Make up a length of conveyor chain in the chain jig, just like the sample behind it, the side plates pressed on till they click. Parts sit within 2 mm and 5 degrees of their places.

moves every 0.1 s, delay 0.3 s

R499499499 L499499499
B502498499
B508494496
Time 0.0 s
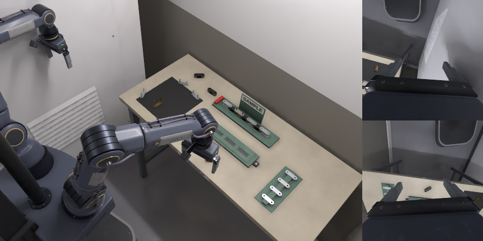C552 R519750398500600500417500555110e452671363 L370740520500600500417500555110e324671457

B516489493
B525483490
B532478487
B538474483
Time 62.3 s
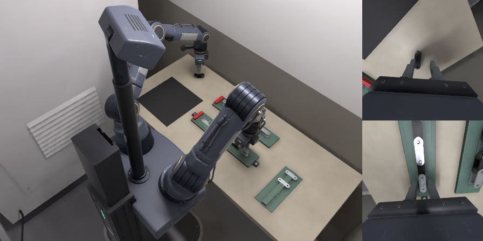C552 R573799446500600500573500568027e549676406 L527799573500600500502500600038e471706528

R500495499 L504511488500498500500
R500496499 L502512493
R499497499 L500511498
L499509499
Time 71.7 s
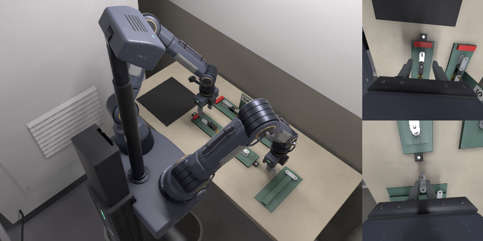C552 R596796423500600500573500569017e555677393 L529788493501600501573499568060e468681505

R459491540 L460499542
R459491540 L464502537
R459491540 L470505531
R460492540 L482509518
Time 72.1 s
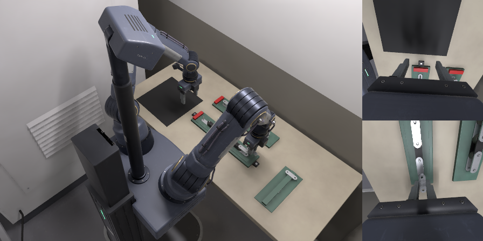C552 R578793442500600500573500568017e548674400 L511787512501600500573499568070e451678506

R459493541 L492510507
R463497537 L498507501
R470501529
R481507517e496506517
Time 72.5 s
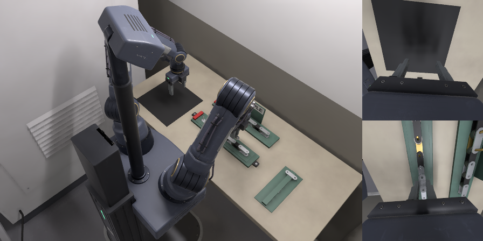C552 R560789460500600500573500568017e541673409 L499789526501600500574499568070e443678507

R492510507e502506511
R499507501
R500501499
hold
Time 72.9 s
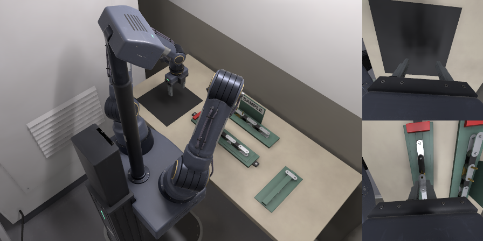C552 R547790473500600499573500569017e536675419 L498791526500600500573499568070e444679508

L499499499
hold
hold
hold
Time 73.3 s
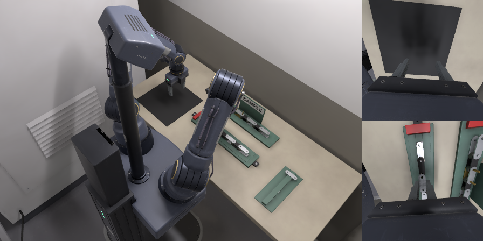C552 R547792474500600500573500569017e537676420 L498791526500600501573499568070e444679508

hold
hold
R501500498 L501499498
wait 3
R499501499
R499504499
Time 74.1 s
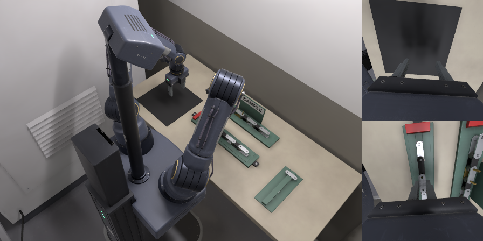C552 R547792473500600500573500569017e537676420 L499791526500600501573499568070e444679508

R499506499
R500506499
hold
hold
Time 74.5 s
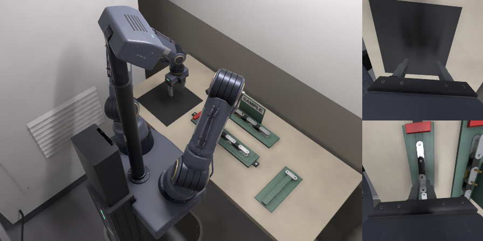C552 R547793473500600500573500569017e537677422 L499791526500600501573499568070e444679508

hold
R500506499
R500512499
R500510499
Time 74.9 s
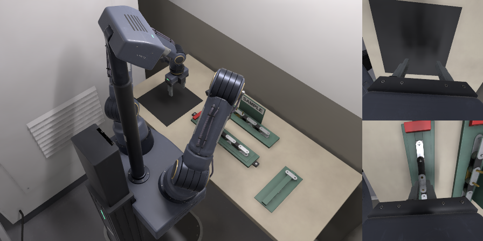C552 R547794473500600500573500568017e537677422 L499791526500600501573499568070e444679508

R499505499500500499510
R499502499500500499507
hold
hold
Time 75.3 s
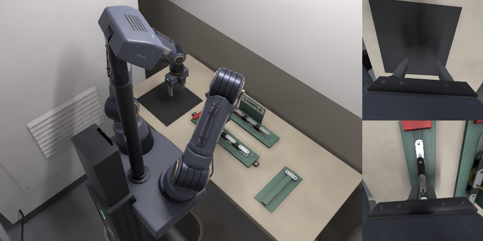C552 R547798473500600500573500568017e537679425 L499791526500600501573499568070e444679508

R500499499
R500496498
R500494498
R500495499
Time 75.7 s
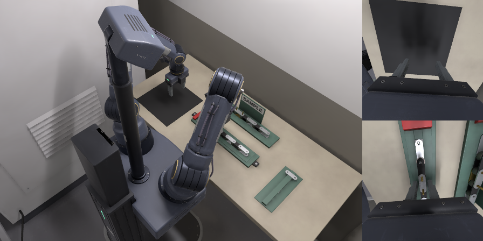C552 R547799474501600500573500569024e537679426 L499791526500600501573499568070e444679508

R500497499
R500498499
hold
hold
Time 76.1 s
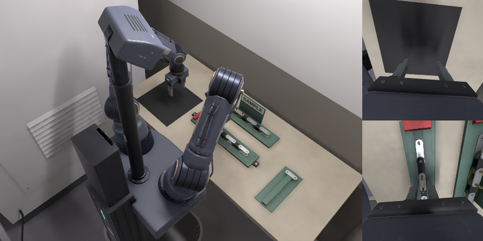C552 R547797473501600500573500569024e537678424 L499791526500600501573499568070e444679508

R500499499501500500484
hold
hold
R499500499
R499501499
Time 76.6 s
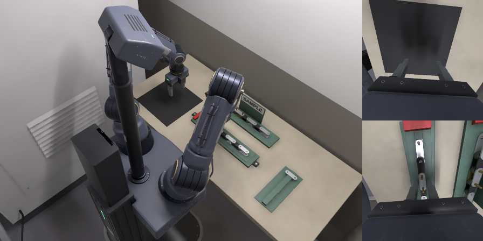C552 R547797473501600500573499569024e537678424 L499791526500600501573499568070e444679508

R499504499
R500508498
R500512499
R500515499
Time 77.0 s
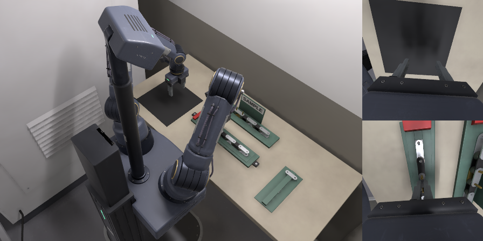C552 R547797473501600500573499569006e537678424 L499791526500600501573499568070e444679508

R500515499
hold
hold
hold
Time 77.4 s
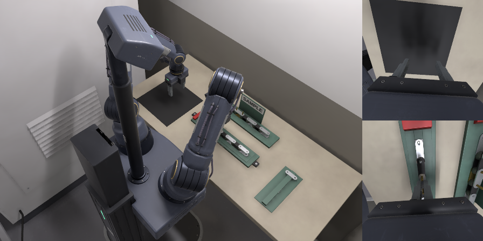C552 R547799473501600501573499569006e537679426 L498791526500600501573499568070e444679508

R500493499
R502475497499498501524
R511471490500486500500
R521481481501473500500
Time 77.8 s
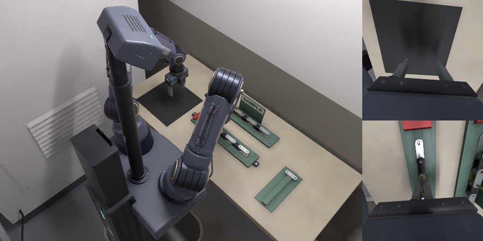C552 R547798473501600500573499569006e537679425 L498791526500600501573499568070e444679508

R527492477500466500500
R529498477500465500500 L500500499
R529500478500466500500
R529501477500466500500
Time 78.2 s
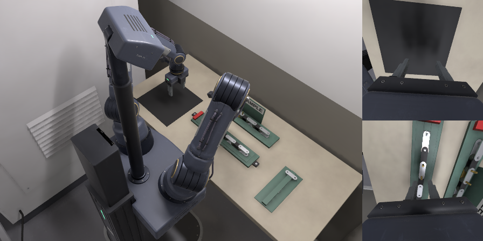C552 R553789468500600501551499586030e540675415 L498791526500600501573499568070e444679508

R528502477500465500500
R528502477500465500500
R528502477500465499500
R528502478500466499500
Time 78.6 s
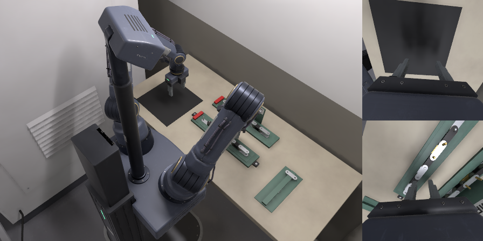C552 R568790457500600501495499600030e550676404 L499791526500600501573499568070e444679508

R528501478500466500500
R529502477500466500500
R529502477500465499500
R528502477499465499500
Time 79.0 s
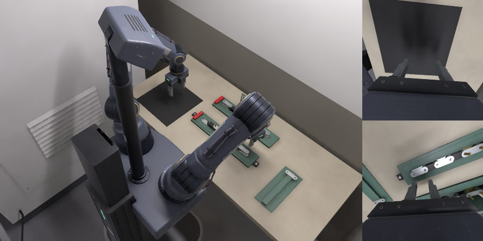C552 R579791449500600501451499587030e555678398 L499791526500600501573499568070e444679508

R528501477499466500500
R528502478500466500500e513509483
R527502478500466500500
R528502477500465499500
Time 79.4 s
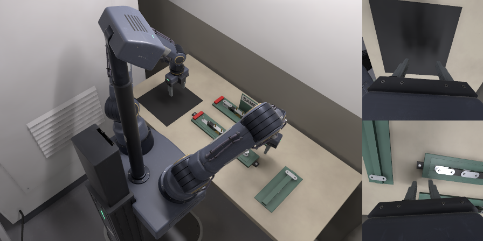C552 R593792438500600500410500544030e561681389 L499791526500600501573499568070e444679508

R528502478500466499500
R528502477500465500500
R528503477500465500500
R527505478500467499500
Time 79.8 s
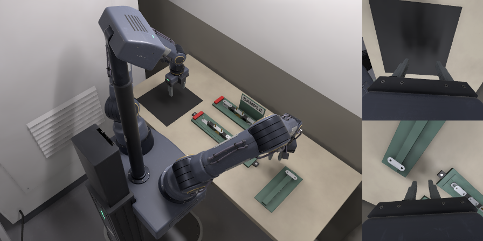C552 R604793429500600500400500500030e565684383 L499791526500600501573499568070e444679508

R524507481500470499500
R519508485500473500500
R510509491500482500500
R503509496500491499500
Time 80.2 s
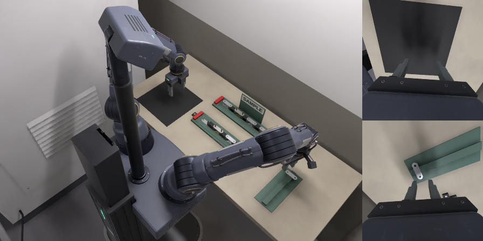C552 R617795419500600500413500451030e570689377 L499791526500600501573499568070e444679508

R500505499500496499500
R499501500
hold
hold
